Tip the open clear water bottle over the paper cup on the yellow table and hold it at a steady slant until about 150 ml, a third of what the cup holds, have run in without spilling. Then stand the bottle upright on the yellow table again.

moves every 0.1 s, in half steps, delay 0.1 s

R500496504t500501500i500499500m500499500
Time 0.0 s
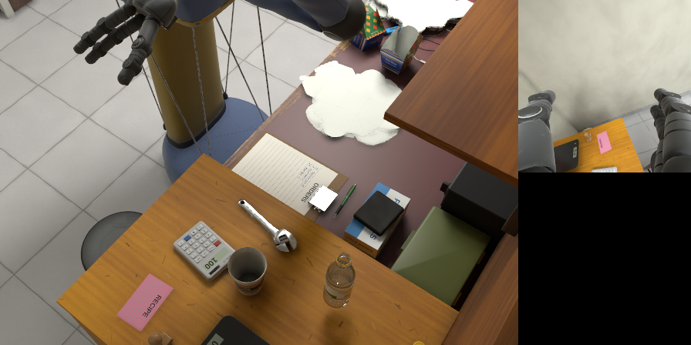C555 R422677436436534431440534573152t500408677i515590678m485590678e542727526

R504502502500498500500t500509500i500491500m500491500
R512510500500496502500t500512500i500488500m500488500
R528526497500490504500t500511500i500489500m500489500
R546542493502484504500t500509499i500490499m500490499
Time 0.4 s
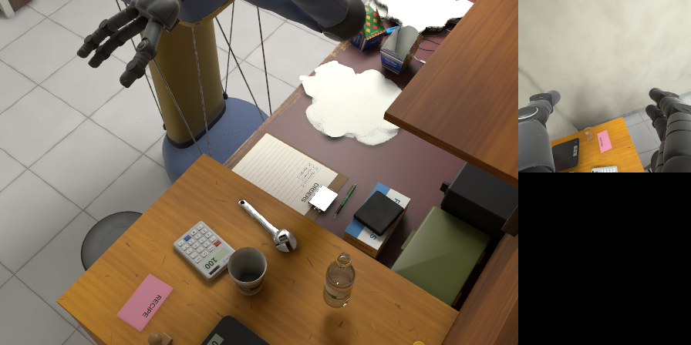C555 R425680435438533429437533570137t500420677i515579679m485579679e543731529

R560556490502480504500t500507500i500489500m500489500
R570564488502478506500t500506500i500489500m500489500
R574566486502476506500t500506500i500489500m500489500
R574566486502476506500t500507500i500496500m500496500e483594538
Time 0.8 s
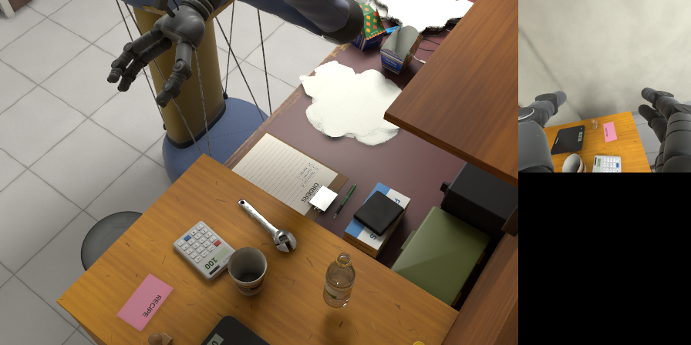C555 R438692432447532422427529562118t500427677i515568678m485568678e544741537

R574566486502476506500t500507500i500496500m500496500e469606521
R574568484502476506500t500508500i500497500m500497500e456612511
R576566484504476506500t500498500e456604513
R576566486504476504500t500503500i500493500m500493500e456598515
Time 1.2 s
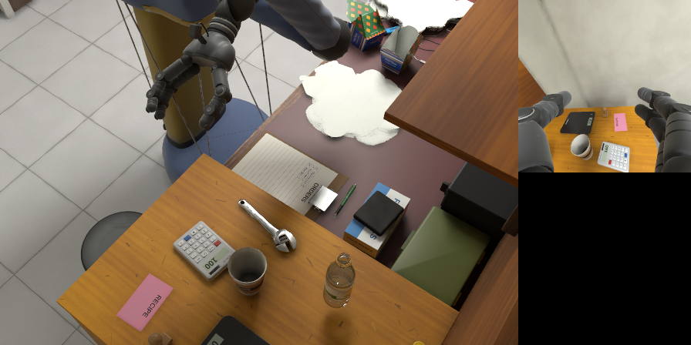C555 R457709427461531414415524547104t500435677i515562678m485562678e536768545

R576566486502476504500i500499500m500499500e448598511
R576564486502476506500t500504500i500498500m500498500e440598504
R576564484502476506500t500509500i500495500m500495500e438590506
R576566484504476506500t500501500i500501500m500501500e442580512
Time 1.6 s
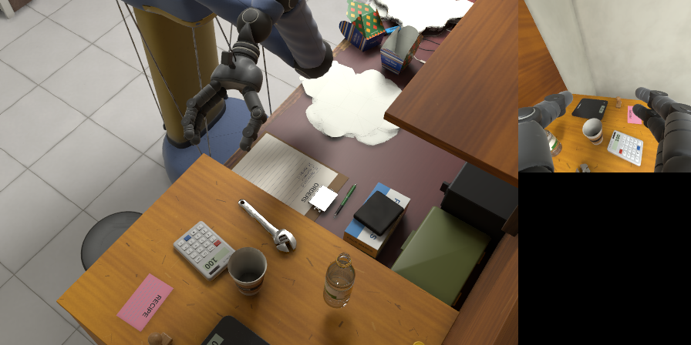C555 R474724423474532409408519533098t500438677i515558678m485558678e525788548

R576566484502474506500i500502500m500502500e442572514
R576564486502474506500e442572512
R574566484502474506500e444566516
R573566482502474506500e440562512
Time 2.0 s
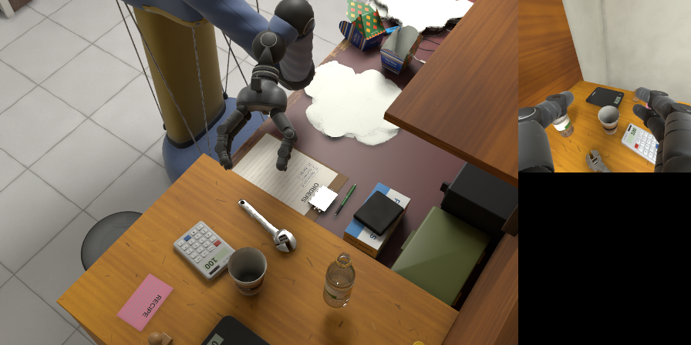C555 R489737420487533406403515519099t500438677i515560678m485560678e516800551

R573568482502472506500e430564502
R573568482502470506500e430562502
R569570480502470506500e432556506
R569570480502468508500e428554504
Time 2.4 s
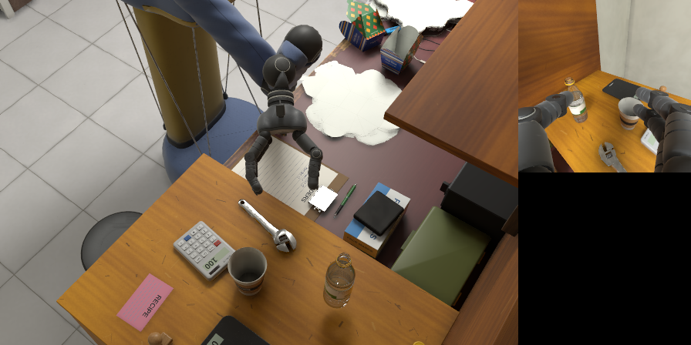C555 R506755414506535406400509497100t500438677i515560678m485560678e500815555

R563572480502466508500e418556500
R557574476502464508500e408556495
R547570477504464508500e408552495
R533560479502466508500e416546500
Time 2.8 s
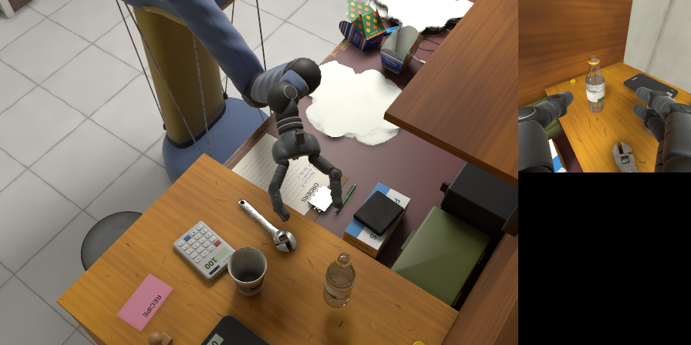C555 R519772409525539411404503474100t500438677i515560678m485560678e483826555

R520544485502474506500e440534508
R508526492500482502500e466520511
R504508498498488500500
hold
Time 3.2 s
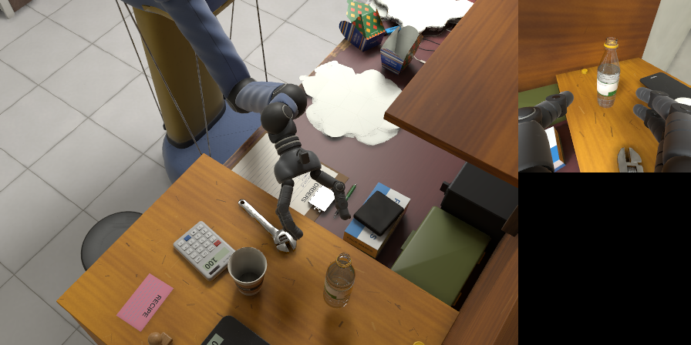C555 R522780407535541416408500461100t500438677i515560678m485560678e475830556

hold
R500494502500500500500
hold
hold
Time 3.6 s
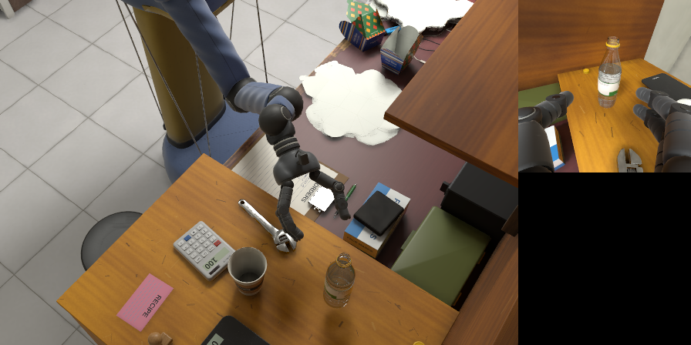C555 R523779407537541416408500460100t500438677i515560678m485560678e475831557

R498496504
hold
hold
R500492506
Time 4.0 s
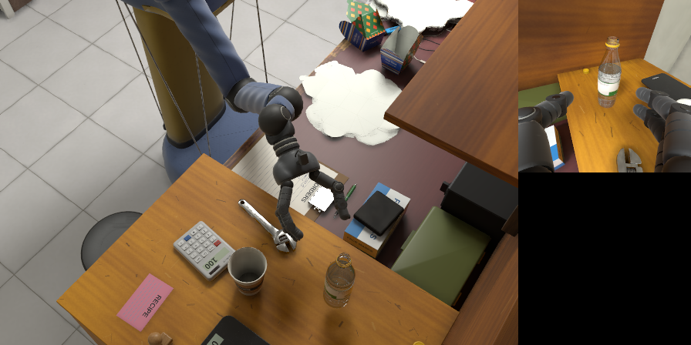C555 R522779407537541416408500460100t500438677i515560678m485560678e475831557

hold
hold
hold
R498498500
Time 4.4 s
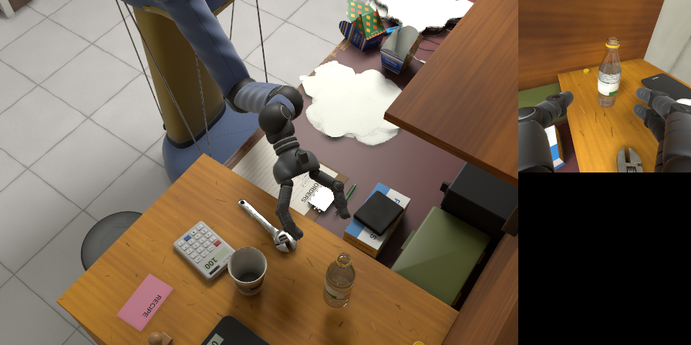C555 R522779407537541416408500460100t500438677i515560678m485560678e475831556

R498504494t500502500
R502512484t500505500i500497500m500497500
R505518476t500504500
R509524464i500498500m500498500
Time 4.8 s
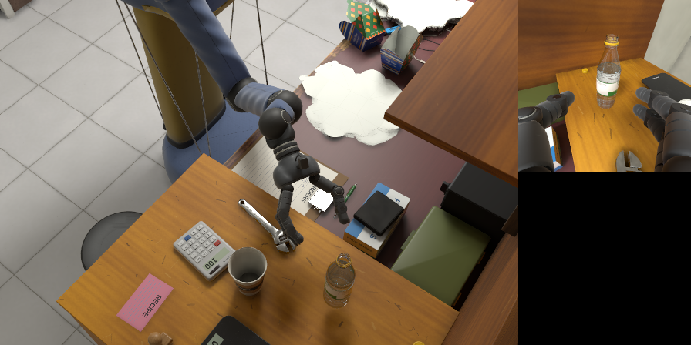C555 R523782403537541417408500460095t500441677i515558678m485558678e476831557

R513530452t500505500i500496500m500496500
R520532443t500502500i500495500m500495500
R524532439t500502500
R524528441t500502500i500495500m500495500
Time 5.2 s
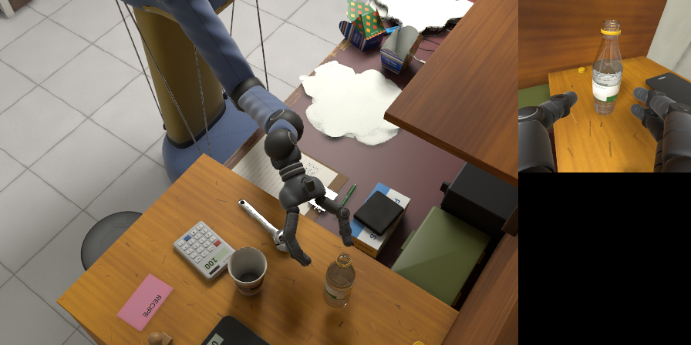C555 R527790391537541417408500460088t500444677i515554678m485554678e480828554

R521524447i500495500m500495500
R519516457t500504500i500495500m500495500
R515514466t500504500i500495500m500495500
R511506480t500504500i500495500m500495500
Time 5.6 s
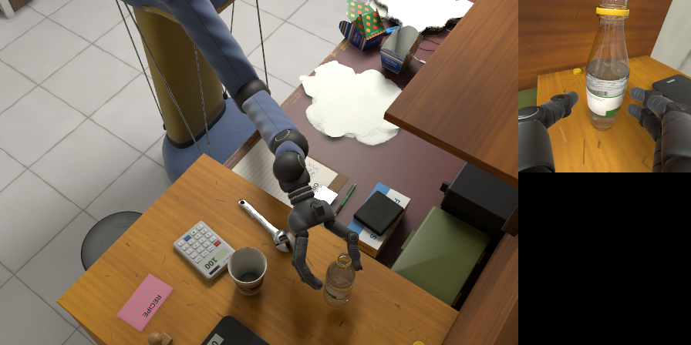C555 R531795381537541417408500460080t500447677i515549678m485549678e482826550

R504502490t500504500
R502498496t500505500
R500496500t500503500i500498500m500498500
Rt500507499i500494499m500494499
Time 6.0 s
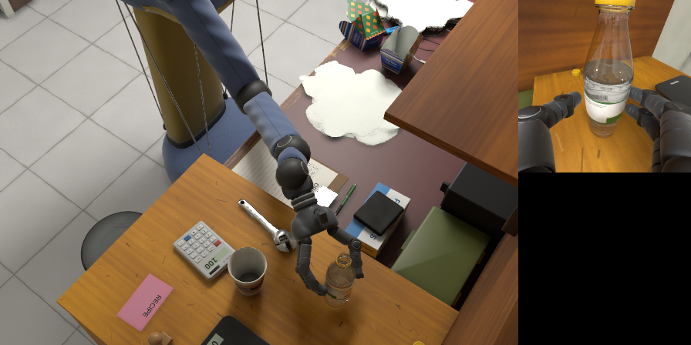C555 R532796378537541416408500460071t500452677i515545678m485545678e483824548

Rt500502500i500498500m500498500
Rt500506499i500495499m500495499
Rt500505500i500495500m500495500
hold
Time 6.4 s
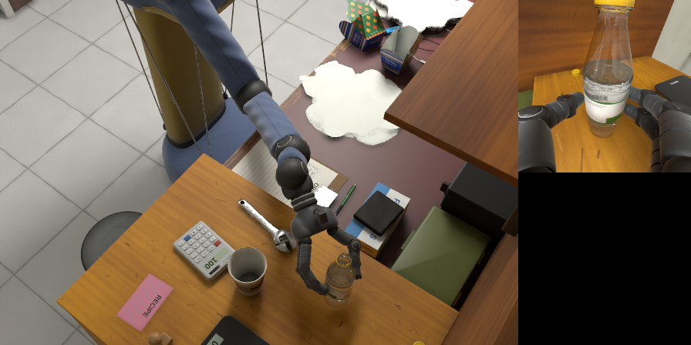C555 R532796378537541416408500460063t500457676i515542678m485542678e483824548

Rt500505500i500501500m500501500
Ri500498500m500498500
Rt500509498i500494499m500494499
Rt500512497i500489498m500489498
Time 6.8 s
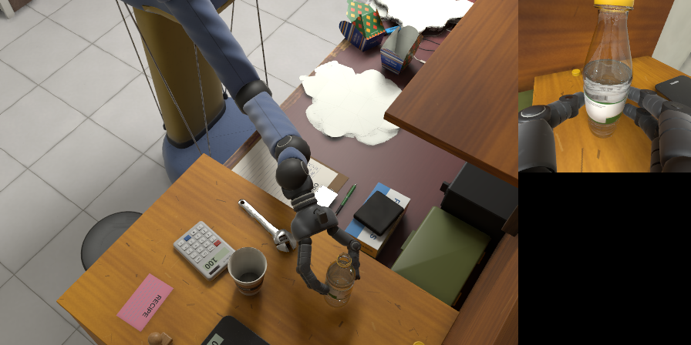C555 R532796379537541416408500460058t500460677i515541678m485540678e483824548

hold
Rt500512497i500488498m500489498
hold
Rt500512498
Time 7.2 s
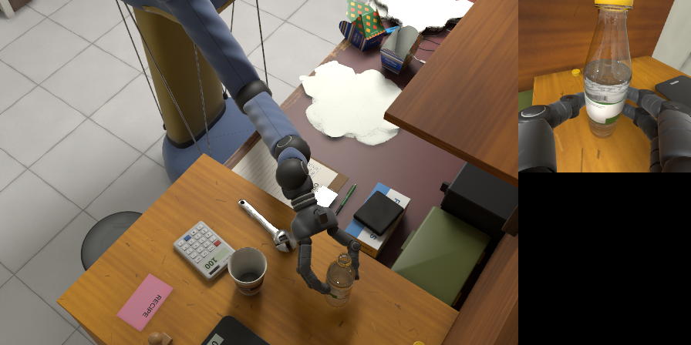C555 R532796378537541416408500460054t500462676i515538678m485538677e483824548

hold
hold
R500488504e494500490
R498476504
